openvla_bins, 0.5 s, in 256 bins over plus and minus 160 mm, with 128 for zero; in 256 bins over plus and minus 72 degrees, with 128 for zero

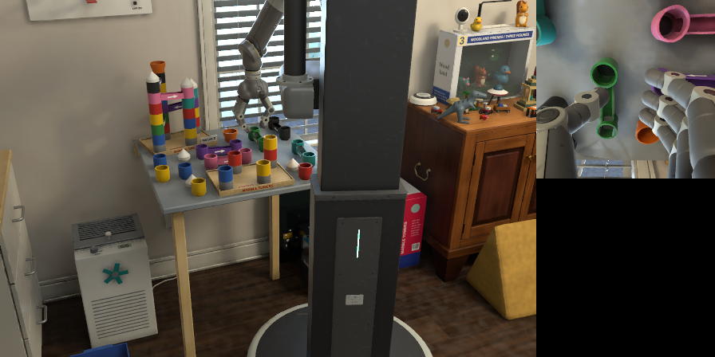R -53 -205 2079, 1 91 42, -95 14 -28, 42, tips 0 -34 176, 30 32 178, 0 32 178, -30 31 178. Base. Camera 1526, -1 -91 -42

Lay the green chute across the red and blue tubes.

140 125 178 128 127 128 70 128 128 128 128 128 128 128 128 128 128 128 128 128 128 128
